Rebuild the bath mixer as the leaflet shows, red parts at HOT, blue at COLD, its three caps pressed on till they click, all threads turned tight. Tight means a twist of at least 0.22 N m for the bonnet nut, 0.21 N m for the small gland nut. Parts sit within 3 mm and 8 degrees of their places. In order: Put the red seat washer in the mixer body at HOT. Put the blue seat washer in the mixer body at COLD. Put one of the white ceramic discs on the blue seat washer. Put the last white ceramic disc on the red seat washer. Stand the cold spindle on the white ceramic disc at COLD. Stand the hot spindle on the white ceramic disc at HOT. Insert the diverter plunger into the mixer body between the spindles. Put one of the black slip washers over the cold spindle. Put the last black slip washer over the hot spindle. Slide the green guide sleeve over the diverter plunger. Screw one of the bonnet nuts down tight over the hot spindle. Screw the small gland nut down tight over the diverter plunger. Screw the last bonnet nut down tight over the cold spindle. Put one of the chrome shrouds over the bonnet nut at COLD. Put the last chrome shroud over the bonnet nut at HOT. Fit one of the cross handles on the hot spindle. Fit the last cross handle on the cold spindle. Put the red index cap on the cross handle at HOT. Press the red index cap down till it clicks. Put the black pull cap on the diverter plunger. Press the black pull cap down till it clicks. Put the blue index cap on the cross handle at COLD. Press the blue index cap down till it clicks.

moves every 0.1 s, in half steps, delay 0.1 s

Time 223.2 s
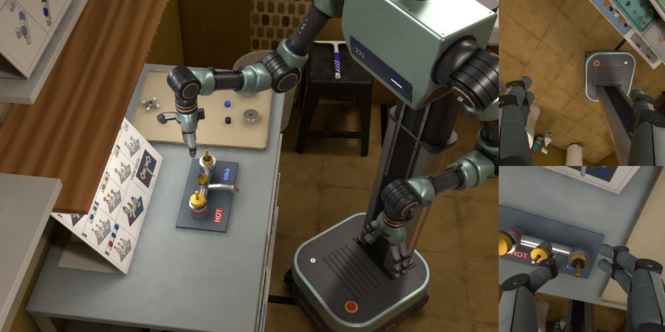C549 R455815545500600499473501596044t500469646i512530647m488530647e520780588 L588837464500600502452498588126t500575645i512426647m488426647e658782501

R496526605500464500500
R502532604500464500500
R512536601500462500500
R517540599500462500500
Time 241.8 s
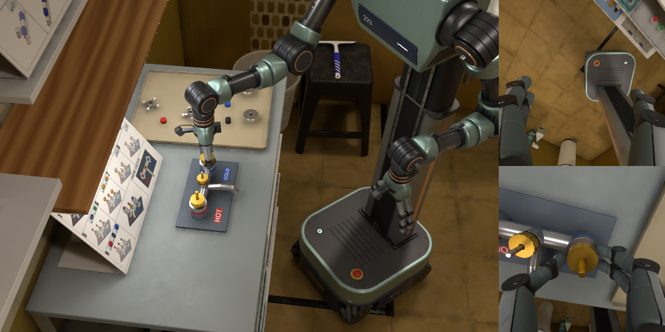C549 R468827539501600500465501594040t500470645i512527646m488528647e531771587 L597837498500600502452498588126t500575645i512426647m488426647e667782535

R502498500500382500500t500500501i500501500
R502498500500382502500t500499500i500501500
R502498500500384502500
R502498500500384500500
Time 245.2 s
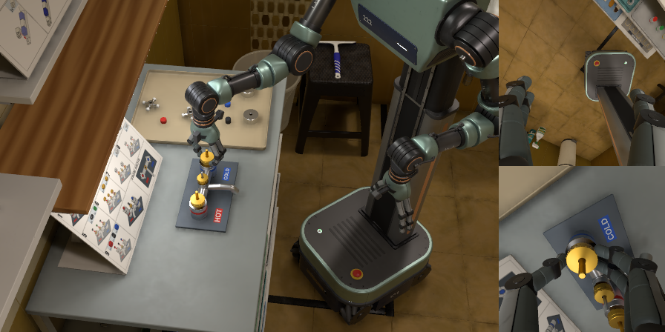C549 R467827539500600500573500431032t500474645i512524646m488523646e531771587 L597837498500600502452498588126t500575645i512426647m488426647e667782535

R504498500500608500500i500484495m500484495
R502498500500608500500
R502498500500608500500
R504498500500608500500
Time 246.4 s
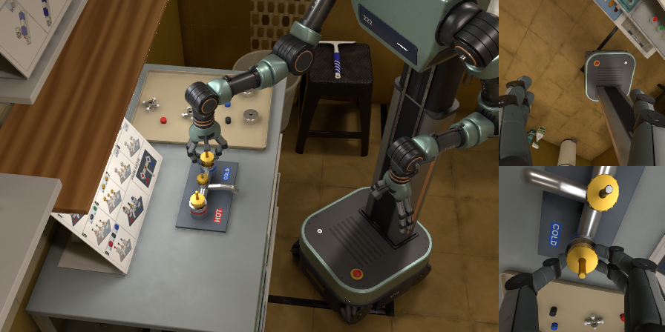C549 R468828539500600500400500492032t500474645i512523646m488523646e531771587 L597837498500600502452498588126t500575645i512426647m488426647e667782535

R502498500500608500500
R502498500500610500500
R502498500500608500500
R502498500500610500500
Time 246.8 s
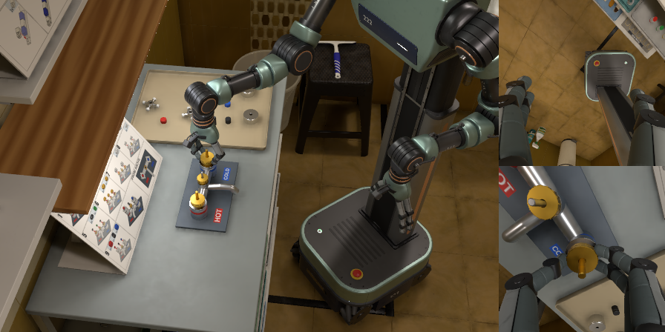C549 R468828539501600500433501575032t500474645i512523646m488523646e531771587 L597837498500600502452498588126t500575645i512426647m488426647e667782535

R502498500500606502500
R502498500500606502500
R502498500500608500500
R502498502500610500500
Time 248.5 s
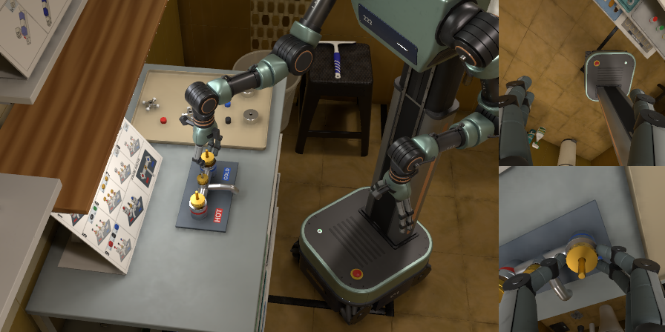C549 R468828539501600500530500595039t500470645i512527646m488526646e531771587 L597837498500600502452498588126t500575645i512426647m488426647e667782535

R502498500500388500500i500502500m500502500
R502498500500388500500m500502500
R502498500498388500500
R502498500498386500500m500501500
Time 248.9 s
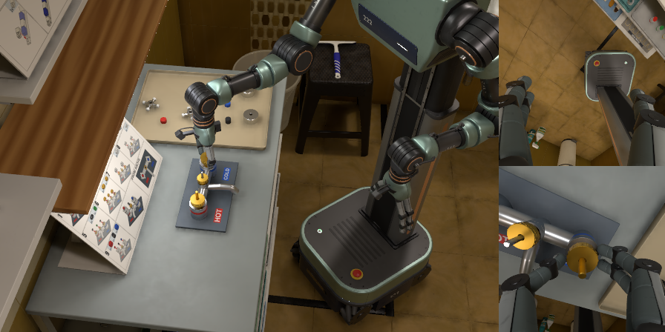C549 R468828539501600500459500591041t500470645i512529646m488528646e531771587 L597837498500600502452498588126t500575645i512426647m488426647e667782535

R502498502500388500500
R502498502500386500500
R502498500500388500500
R500498500500386502500
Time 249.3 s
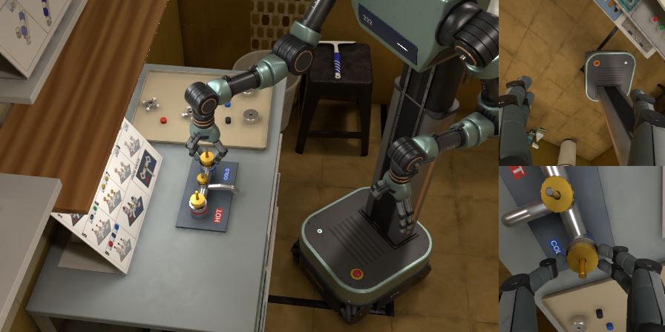C549 R468828539501600500405501530042t500470645i512529646m488529646e531771587 L597837498500600502452498588126t500575645i512426647m488426647e667782535

R502498500500388502500
R502498502500386500500
R502498502500388498500
R502498500500388500500
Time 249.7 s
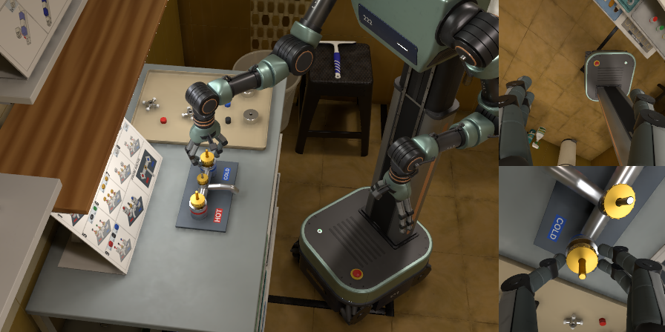C549 R468828539500600500419500441042t500470645i512529646m488529646e531771587 L597837498500600502452498588126t500575645i512426647m488426647e667782535

R502498500500386500500
R502498500500390500500
R502498500500388500500
R502498500500388500500
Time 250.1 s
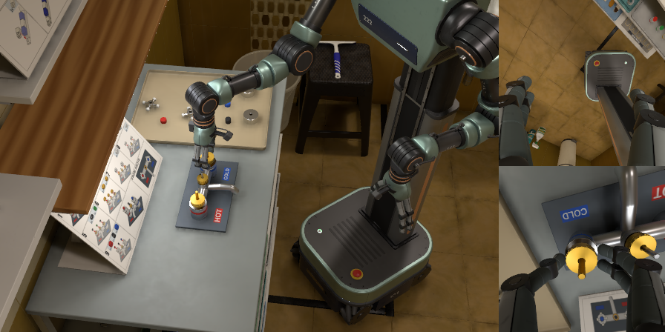C549 R468828539500600500490500401042t500470645i512529646m488529646e531771587 L597837498500600502452498588126t500575645i512426647m488426647e667782535

R502498502500388500500
R502498502500388500500
R502498502500388500500
R502498500500390500500
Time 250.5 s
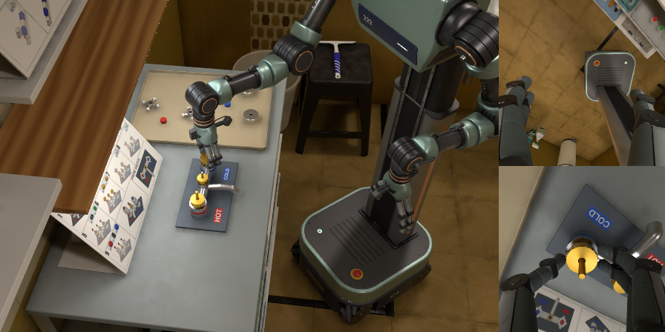C549 R468828539500600500567500426042t500470645i512529646m488529646e531771587 L597837498500600502452498588126t500575645i512426647m488426647e667782535

R502498500500388502500
R502498500500392502500
R504500500500426500500
R502498500500470500500
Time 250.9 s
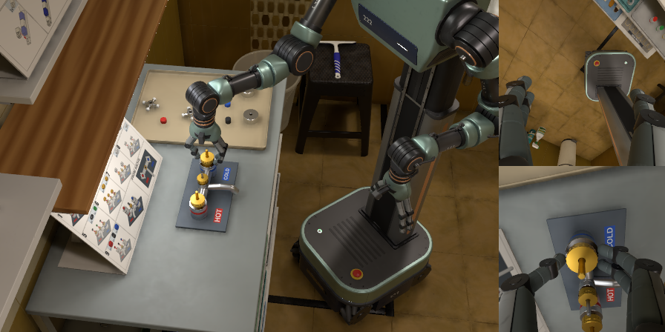C549 R468828539500600500599500489042t500470645i512529646m488529646e532771587 L597837498500600502452498588126t500575645i512426647m488426647e667782535

hold
hold
R502498502500502500500t500502500i500498500m500498500
Rt500504500i500496500m500495500
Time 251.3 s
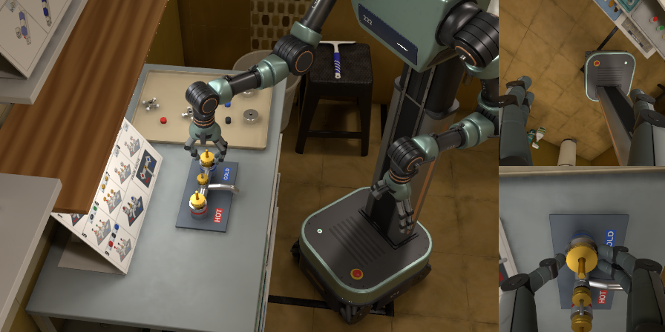C549 R468828539500600500600500492041t500470645i512529646m488529646e531771587 L597837498500600502452498588126t500575645i512426647m488426647e667782535

R504498500500502500500i500496500
R502498500500504500500t500501500i500496500m500495500
R502500500500510500500t500499500i500496500m500495500
R502498500500522500500i500496500m500501500
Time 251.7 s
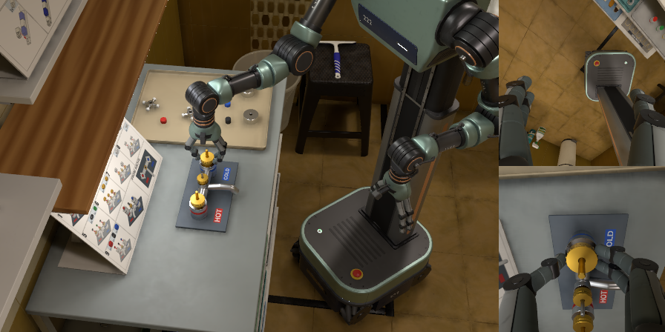C549 R468828539500600500599500488036t500472645i512525646m488524647e531771587 L597837498500600502452498588126t500575645i512426647m488426647e667782535

R502498500500556500500t500508498i500496499m500495498
R502498500500590500500t500517495i500491497m500489496
R502498500500606500500t500520494i500488496m500486496
R502498500500608500500t500515496i500490497m500489497
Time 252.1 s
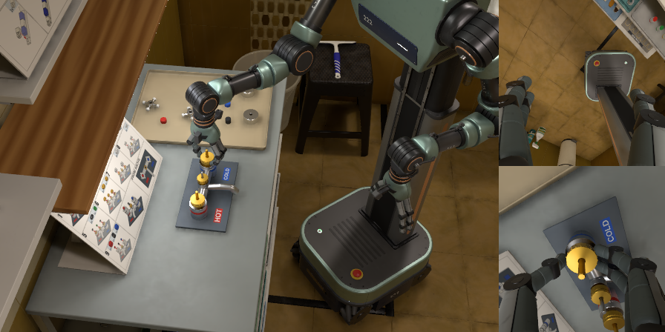C549 R468828539500600500583500444033t500473645i512523646m488523646e531771587 L597837498500600502452498588126t500575645i512426647m488426647e667782535

R502498500500608500500i500489497m500488497
R502498500500612500500t500515495
R502498500500610500500t500516495
R502498500500610500500
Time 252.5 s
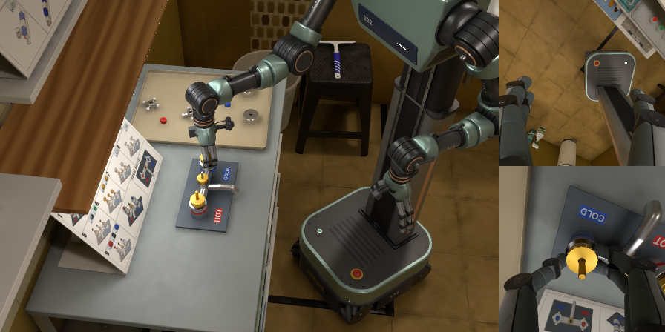C549 R468828539500600500506500400032t500474645i512523646m488523646e531771587 L597837498500600502452498588126t500575645i512426647m488426647e667782535

R502498500500608500500t500517495i500488497m500487497
R502498500500610500500i500488496m500487496
R502498500500612502500t500518494i500487496
R502498500500610502500m500486496
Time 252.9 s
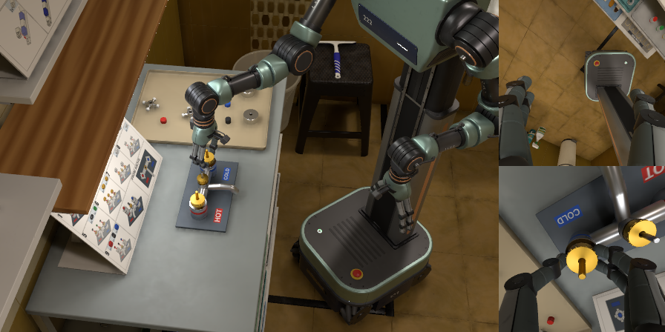C549 R468828539500600500432500427032t500474645i512523646m488523646e531771587 L597837498500600502452498588126t500575645i512426647m488426647e667782535

R502498500500610500500
R502498500500610500500t500519494i500486496
R502498500500610500500t500519493m500485495
R502498500500608500500i500486495
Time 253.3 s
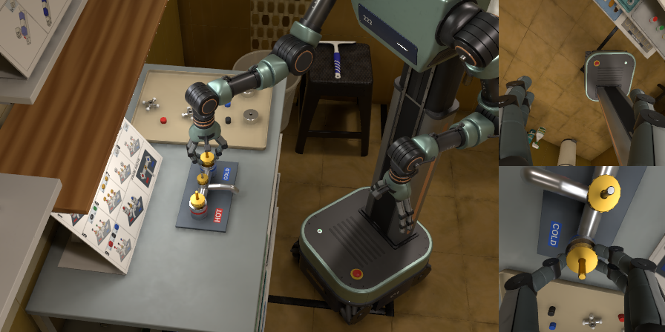C549 R468828539500600501400500499032t500474645i512523646m488523646e531771587 L597837498500600502452498588126t500575645i512426647m488426647e667782535

R502498500500610500500t500520493i500485495
R502498502500608500500m500484495
R502498502498610500500
R502498500500608502500
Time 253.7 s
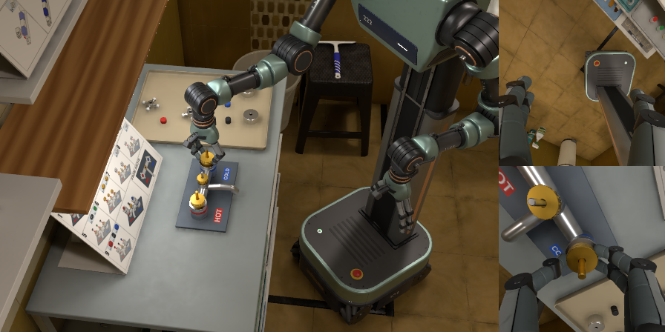C549 R468828539501600500431501572032t500474645i512523646m488523646e531771587 L597837498500600502452498588126t500575645i512426647m488426647e667782535

R502498500500610500500
R502498500500608500500
R502498500500608500500
R504498500500610500500
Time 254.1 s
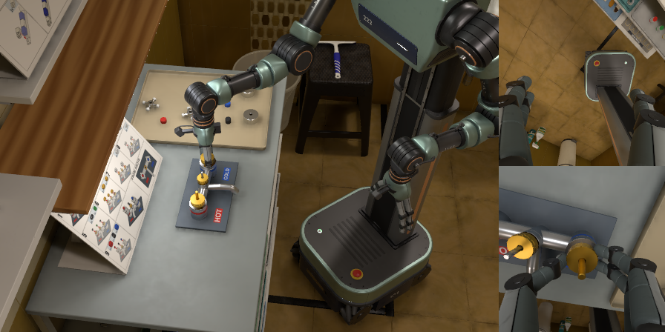C549 R468828539501600500495500600032t500474645i512523646m488523646e531771587 L597837498500600502452498588126t500575645i512426647m488426647e667782535

R504498502500610500500
R504498500500602500500
R504498500500566500500
hold
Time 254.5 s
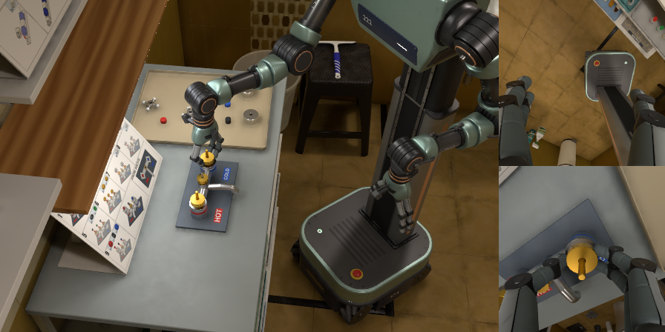C549 R468828539501600500565500576032t500474645i512523646m488523646e531771587 L597837498500600502452498588126t500575645i512426647m488426647e667782535

hold
hold
Rt500511497i500492498m500492498
R504498500500496502500t500500501i500499500m500499500
R504498500500486502500t500499500i500501500m500501500
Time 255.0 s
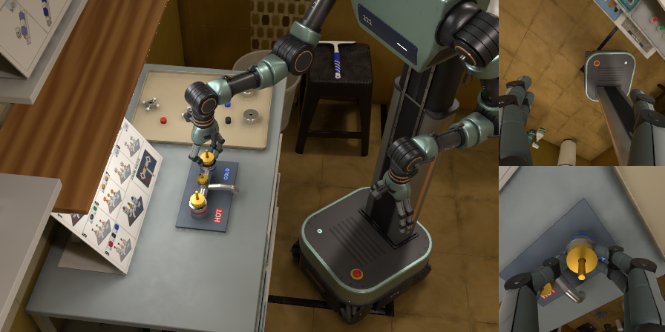C549 R468828539500600500567500574033t500473645i512524646m488524646e531771587 L597837498500600502452498588126t500575645i512426647m488426647e667782535

R502498500500472500500t500498500i500503500m500503500
R502500500500438500500t500498499i500503500m500503500
R500498502500408500500
R502498502500392500500i500502500m500503500
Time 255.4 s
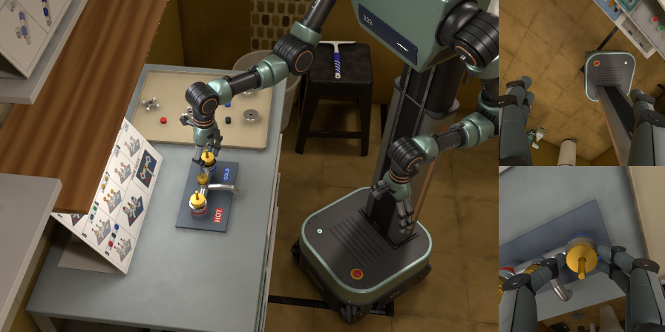C549 R468828539500600500530500595039t500471645i512527647m488526647e531771587 L597837498500600502452498588126t500575645i512426647m488426647e667782535

R502498502500390500500
R502498500500388500500
R502498500500390500500i500501500
R502498500500390500500t500500501
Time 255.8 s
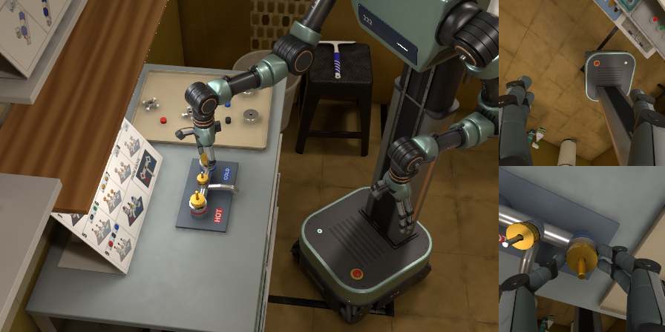C549 R468828539501600500460500592041t500470645i512528647m488529647e531771587 L597837498500600502452498588126t500575645i512426647m488426647e667782535

R502498500500386500500
R500496500500388500500
R500498500500388500500
R502498500500388500500
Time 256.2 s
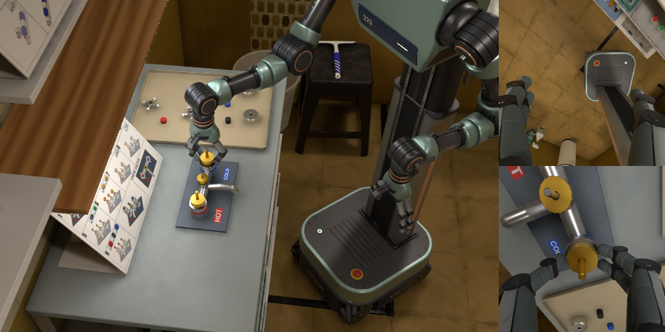C549 R468828539501600501402501521041t500470646i512529647m488529647e531771587 L597837498500600502452498588126t500575645i512426647m488426647e667782535

R502498500498388500500
R502498502498388500500
R502498502500388500500
R502498500500390500500
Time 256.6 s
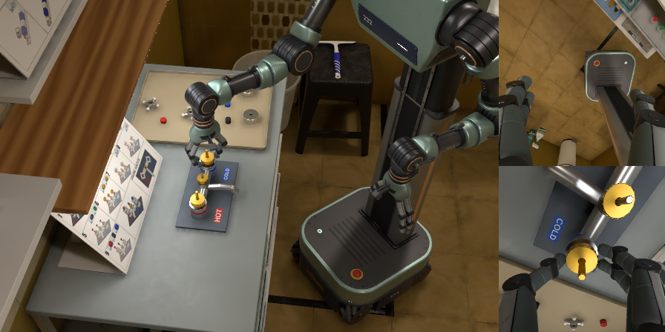C549 R468828539500600500413500451041t500470646i512529647m488529647e531771587 L597837498500600502452498588126t500575645i512426647m488426647e667782535

R502498500500388500500
R502498500500390502500
R502498500500388502500
R504498500500390500500
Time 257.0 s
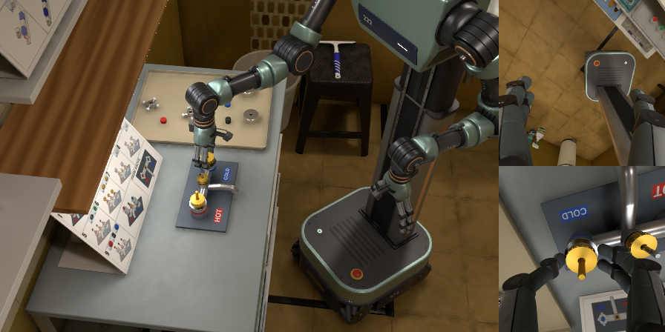C549 R468828539499600500488500401042t500470646i512529647m488529647e531771587 L597837498500600502452498588126t500575645i512426647m488426647e667782535

R502498502500390500500
R502500502500390500500
R502500502502390500500
R502498500502388500500
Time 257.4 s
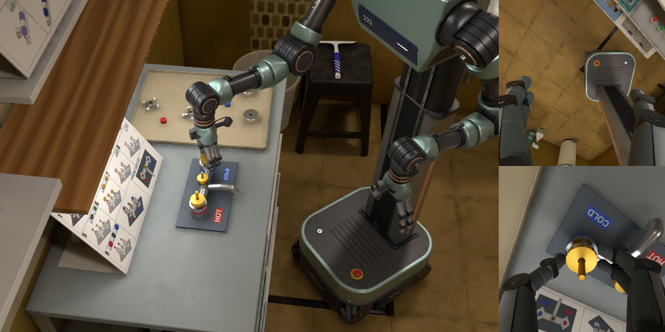C549 R468828540500600500564500423042t500470646i512529647m488529647e531771587 L597837498500600502452498588126t500575645i512426647m488426647e667782535

R502496500500386500500
R502498500500390500500
R502498502500396500500
R502498500500436500500
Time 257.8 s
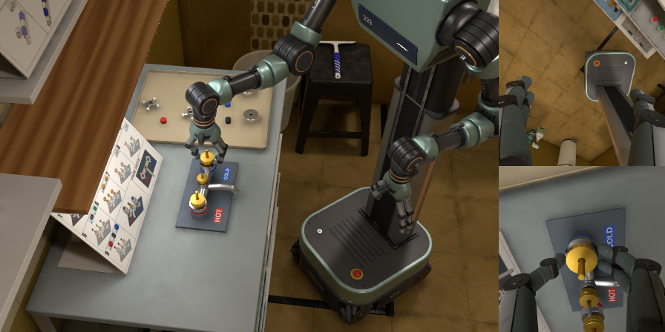C549 R468828539500600500599500485042t500470646i512529647m488529647e531771587 L597837498500600502452498588126t500575645i512426647m488426647e667782535

hold
R502498500500496500500
hold
hold
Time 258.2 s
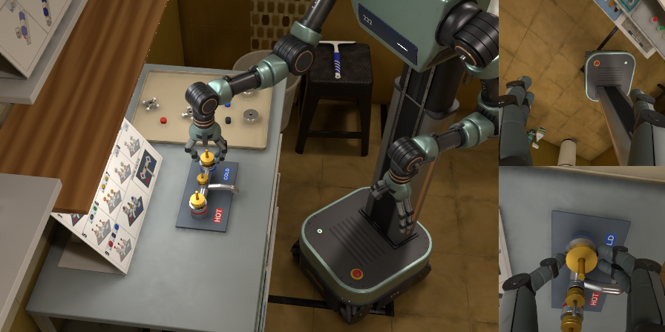C549 R468828539500600500600500505042t500470646i512529647m488529647e531771587 L597837498500600502452498588126t500575645i512426647m488426647e667782535

Rt500505500i500496500m500496500
R502498500500502500500t500506500i500495500m500495500
Rt500503500i500495500m500495500
R504498502500504500500t500500499i500495500m500495500
R504498502500510502500t500503499i500499500m500499500
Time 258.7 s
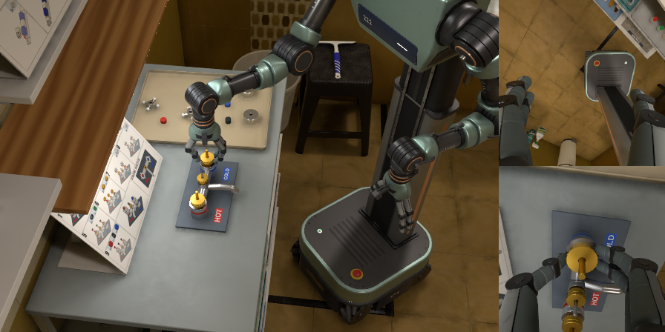C549 R468828539500600500600500504035t500472646i512525647m488525647e531771587 L597837498500600502452498588126t500575645i512426647m488426647e667782535

R502500500500522502500t500512496i500494498m500495498
R502500500500552500500t500520494i500489497m500489497
R502498500500582500500t500525491i500484495m500484495
R504498500500596500500t500523492
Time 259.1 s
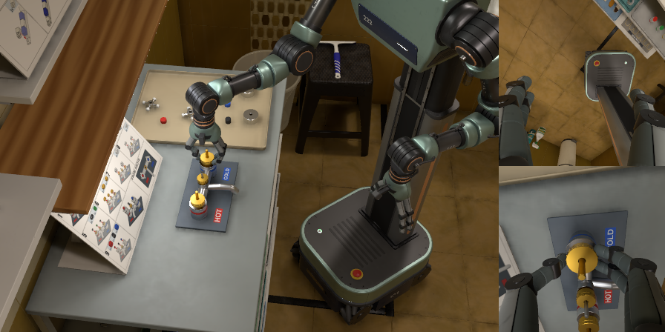C549 R467828539500600500594500467032t500475645i512524646m488524646e531771587 L597837498500600502452498588126t500575645i512426647m488426647e667782535

R504498500498600500500i500484495m500484495
R504498500498602500500
R504498500500602500500
R504498500500602500500
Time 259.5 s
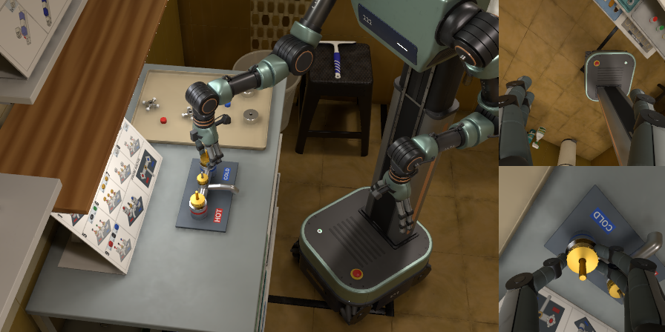C549 R467828540500600500547500412032t500475645i512524646m488524646e531771587 L597837498500600502452498588126t500575645i512426647m488426647e667782535

R504498500500602500500
R504498498500600500500
R502498498500600500500
R502498498500602500500
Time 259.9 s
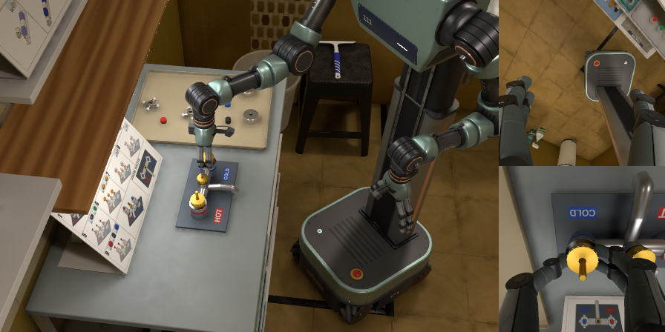C549 R468828540500600500482500402032t500475645i512524646m488524646e531771587 L597837498500600502452498588126t500575645i512426647m488426647e667782535

R502498500500600500500
R502498500500600500500
R502498500500602502500
R502498500500600502500
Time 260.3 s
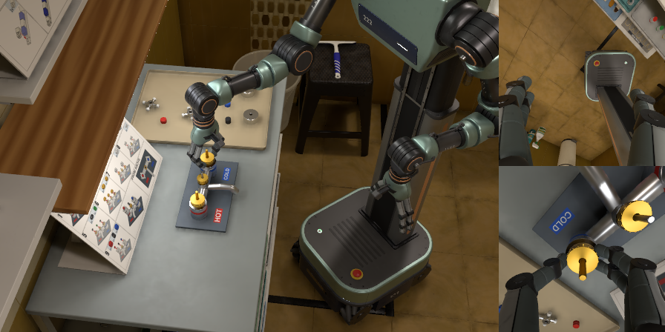C549 R468828540500600501420501440032t500475645i512524646m488524646e531771587 L597837498500600502452498588126t500575645i512426647m488426647e667782535

R502498500500600500500
R502498500500600500500
R502498500500604500500
R502498500500602500500
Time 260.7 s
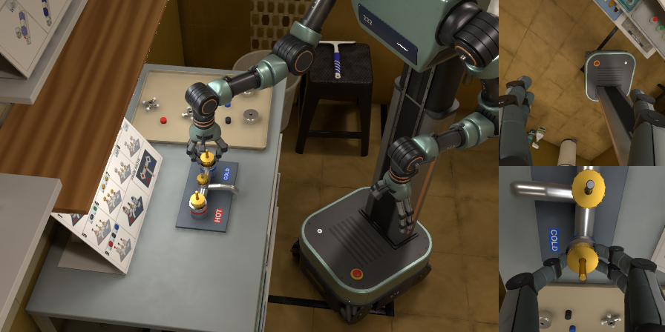C549 R468828539501600500402500520032t500475645i512524646m488524646e531771587 L597837498500600502452498588126t500575645i512426647m488426647e667782535

R500498500500598500500
R502498500500578500500
R502498500500556502500
R502498502500546500500
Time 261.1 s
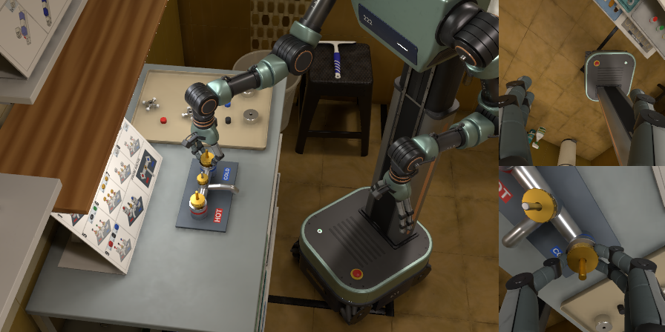C549 R468828539501600500430500571032t500475645i512524646m488524646e531771587 L597837498500600502452498588126t500575645i512426647m488426647e667782535

R502498502500544500500
R502498502500544500500
R502498502500546500500
R502498502500544500500
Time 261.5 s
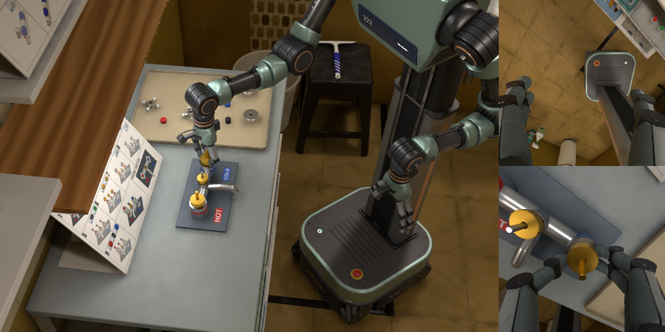C549 R468828539501600500453500588032t500475645i512524646m488524646e531771587 L597837498500600502452498588126t500575645i512426647m488426647e667782535

R502498502500544500500
R502498502500544500500
R502498502500544500500
R502498502500544500500
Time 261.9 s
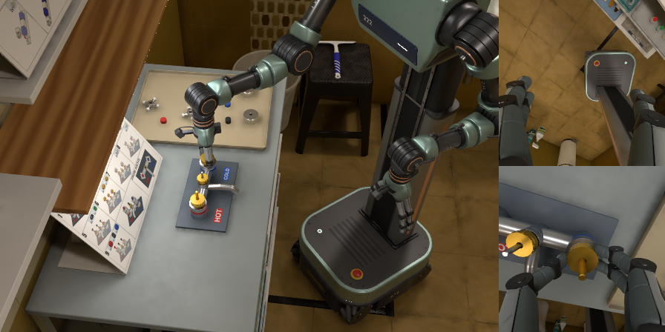C549 R468828539501600500485500599032t500475645i512524646m488524646e531771587 L597837498500600502452498588126t500575645i512426647m488426647e667782535

R502498502500544500500
R502498502500544502500
R502498502500542502500
R502498502500534500500
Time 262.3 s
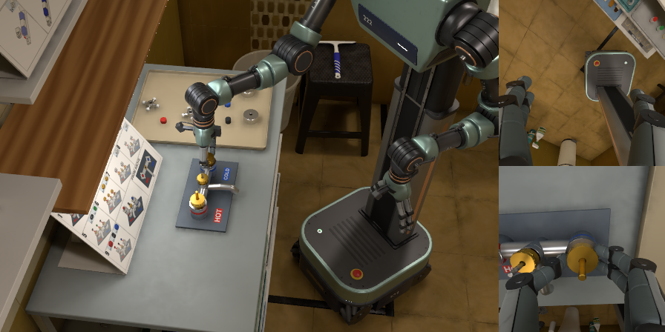C549 R468828539500600500520500598032t500475645i512523646m488524646e531771587 L597837498500600502452498588126t500575645i512426647m488426647e667782535

R502498502500522500500
R502498502500516500500
R502498500500496500500
hold
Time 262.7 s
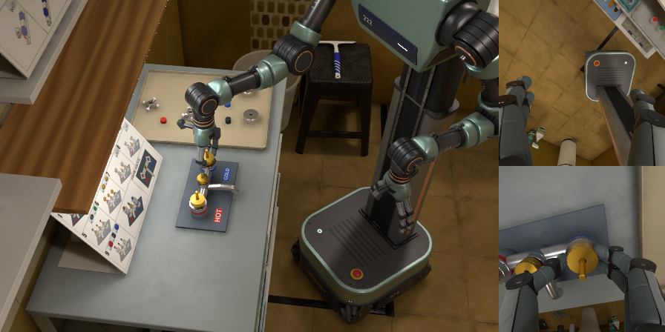C549 R467828539500600500528500596032t500475645i512523646m488524646e531771587 L597837498500600502452498588126t500575645i512426647m488426647e667782535

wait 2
R502498502
Rt500514496i500489497m500489497
Rt500503499i500497499m500497499
Rt500499500i500501500m500501500
Rt500498500i500503500m500502500
Rt500497500i500504500m500504500
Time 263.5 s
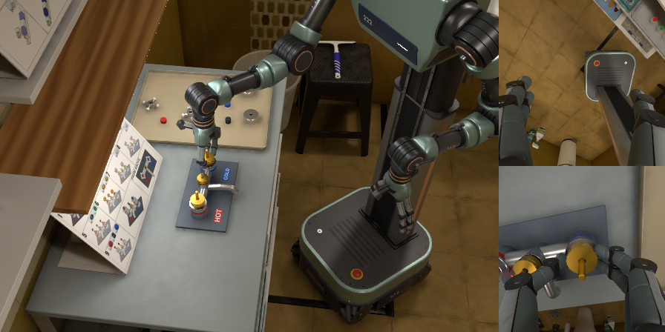C549 R468828539500600500527500596036t500472646i512525647m488525647e531771587 L597837498500600502452498588126t500575645i512426647m488426647e667782535

Rt500497500i500504500m500504500
R502498500
Ri500502500m500502500
hold
Ri500501500
